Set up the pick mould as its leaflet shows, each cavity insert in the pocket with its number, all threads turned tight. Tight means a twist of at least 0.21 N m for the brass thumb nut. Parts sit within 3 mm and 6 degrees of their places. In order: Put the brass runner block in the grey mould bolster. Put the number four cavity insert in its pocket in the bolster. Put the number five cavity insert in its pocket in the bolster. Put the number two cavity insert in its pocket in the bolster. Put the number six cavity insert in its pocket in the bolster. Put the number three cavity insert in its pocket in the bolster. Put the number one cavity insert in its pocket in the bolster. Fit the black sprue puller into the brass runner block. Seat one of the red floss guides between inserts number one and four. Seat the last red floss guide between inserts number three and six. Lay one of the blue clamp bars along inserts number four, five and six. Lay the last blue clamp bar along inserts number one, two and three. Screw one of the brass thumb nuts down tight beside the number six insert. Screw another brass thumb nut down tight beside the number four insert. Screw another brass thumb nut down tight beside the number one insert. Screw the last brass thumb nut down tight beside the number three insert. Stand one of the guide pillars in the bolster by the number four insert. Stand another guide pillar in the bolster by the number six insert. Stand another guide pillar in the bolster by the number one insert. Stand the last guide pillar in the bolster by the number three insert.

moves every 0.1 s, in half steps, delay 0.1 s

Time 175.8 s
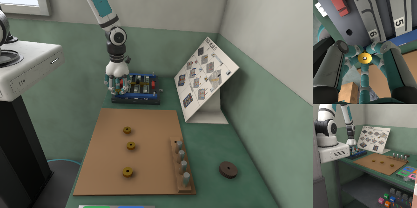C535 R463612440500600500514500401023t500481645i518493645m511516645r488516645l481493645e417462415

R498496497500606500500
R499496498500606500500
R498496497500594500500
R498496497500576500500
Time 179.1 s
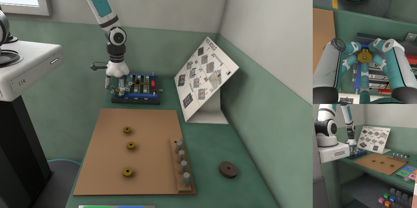C535 R463612440500600500560500580036t500474646i525492647m515521647r485521647l475492647e417462415

R498498497500396500500
R496498498500394500500
R497498500499394498500
R499498498499396498500
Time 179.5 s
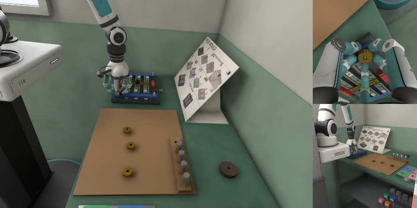C535 R463612440500600500485500599036t500474646i525492647m515521647r485521647l475492647e417462415

R499498498500396500500
R499498498500394500500
R499498498500394500500
R497498500500396500500
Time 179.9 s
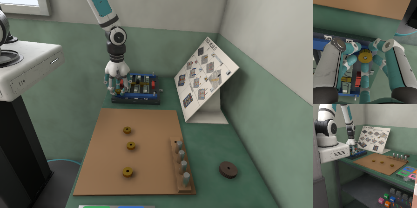C535 R463612440500600500419500559036t500474646i525492647m515521647r485521647l475492647e417462415

R497498500500396500500
R498498497500402500500
R498498497500418500500
R499498498502444499500
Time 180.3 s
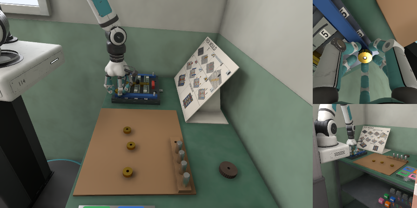C535 R463612440500600500401500489036t500474646i525492647m515521647r485521647l475492647e417462415

R499498498502472499500
hold
hold
R497498500500502500500t500501500i498501500m499499500r501499500l502501500
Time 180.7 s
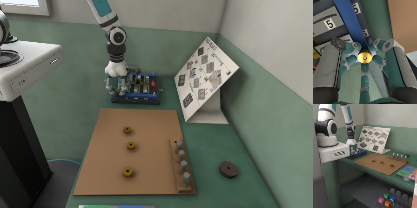C535 R463612440500600500405500470036t500474646i525492647m515521647r485521647l475492647e417461415

R497498500500504500500t500504500i495502500m497496500r503496500l505502500
R499498498500508500500
R499500498500516500500t500504500i495501500m497496500r503496500l505502500
R499500498500536500500t500501499i497501498m498497498r502498498l503501498
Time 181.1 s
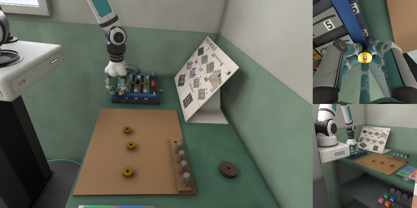C535 R463612440500600500403500474029t500477646i521493647m513518647r487518647l478493647e416461415

R499498498500556500500t500506497i489503494m493491494r507491494l511503494
R499498498500580500500t500511494i483506490m489485490r510485490l518505490
R499498498500596500500t500515492i478508486m486481486r513480486l523507486
R499496498500604500500t500516491i476510484m484479484r514479484l525508484
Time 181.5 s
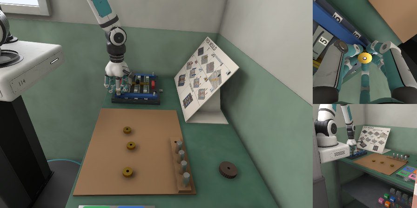C535 R463612440500600500403500523024t500480645i518493646m512516646r489517646l481494646e417462415

R499496498500606500500t500515491
R499496498500604500500m485480484l523507484
R499496498500604500500t500514492r513479485l523507485
R499496498499606498500i477510484
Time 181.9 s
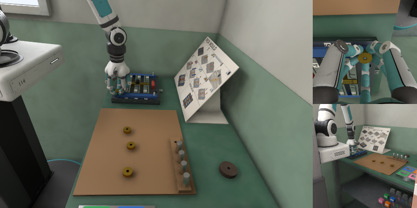C535 R463612440499600500447500585023t500481645i518493646m512516646r490517645l481494645e417462415

R499496498499606498500
R499496498502604499500
R499494498502604499500
R499494498500606500500
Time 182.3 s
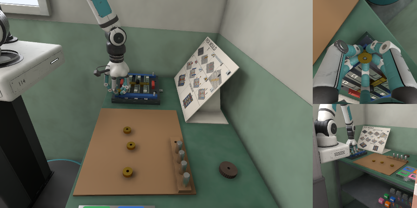C535 R463612440500600500523500597023t500481645i518492646m512516646r490517645l481494645e417462415

R499496498500606500500
R499494498500606500500
R499494498500604500500i477512484m484480484r512479485l523508485
R499496498500604500500
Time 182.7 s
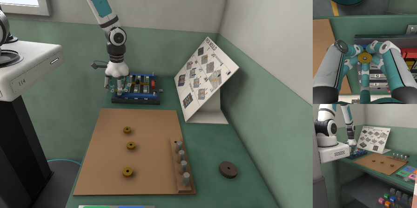C535 R463612440500600500585500552023t500481645i518492646m512516646r490517645l481494645e417462415

R499494498500606500500
R499494498500606500500
R500494497499604498500
R499494498499604498500
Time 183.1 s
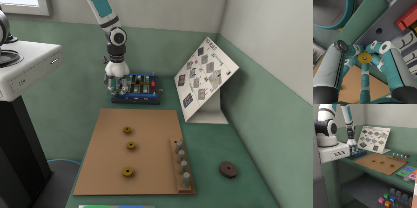C535 R463612440499600500597501476023t500481645i518493646m512516646r489517645l481494645e417462415

R499494498502606499500
R500494497502606499500
R499494498500606500500
R499494498500604500500
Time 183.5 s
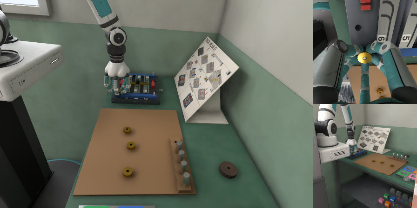C535 R463612440500600500551500414023t500481645i518493646m512516645r489516645l481494646e417462415

R499494498500604500500
R499494498500606500500m486480485l523510485
R499494498500606500500
R499494498499604498500
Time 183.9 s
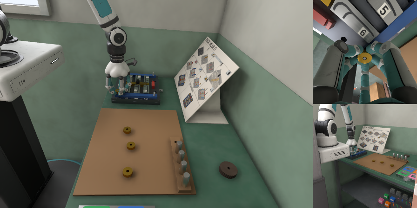C535 R463612440500600500475500403023t500481645i518493645m512516646r489517645l481494646e417462415

R499494498499592498500
R499494498500576500500
R499494498500548500500i478512485r512479486
R499494498500520500500
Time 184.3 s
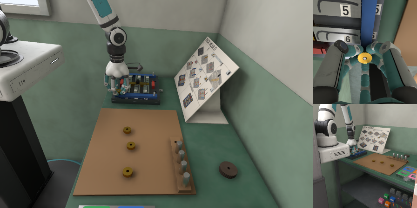C535 R463612440500600500423500437023t500481645i518493645m512516646r489517645l481494646e417462415

hold
hold
Rt500509495i485508491m490487491r508485491l515506491
R499494498500498500500t500502499i496502498m498497498r502496498l504502498
R499494498500492500500t500499500i501500500m501500500r500501500l499500500
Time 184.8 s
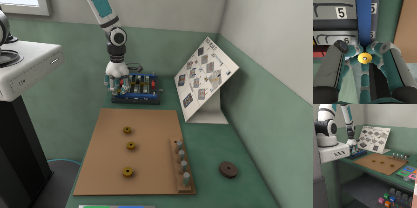C535 R463612440500600500420500440024t500481645i518493646m512516646r489517646l480494646e417462415

R498494497502484499500
R496496498502464499500t500499500m500500499r500500499
R496498498500444500500i501500499m500500499r500500499l500500499
R497498500500420500500t500498499i502499499m501501499r499501499l499500499
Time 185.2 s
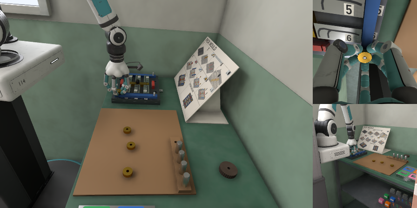C535 R463612440500600500434500425028t500479645i520493646m513518646r487519646l479494646e417461415

R499498498500404500500r499502500l498499500
R498498497500396500500m501501500
R498498497500394500500r500501500l499500500
R497498500500396500500t500499501i502499501m501502501r499501500l499500500
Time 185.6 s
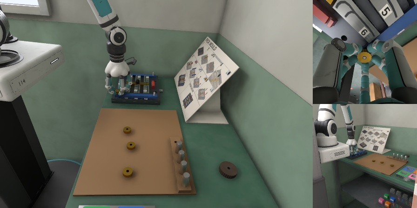C535 R463612440500600500500500400031t500477644i522492645m514519645r486520646l477493646e417462415

R497498500500396500500i503499501l498499500
R499498498500394500500t500498502i503500501m501502501r499501501
R498498497500394500500i502500501r499501501l499499501
R499498498500396500500t500498501m501501500
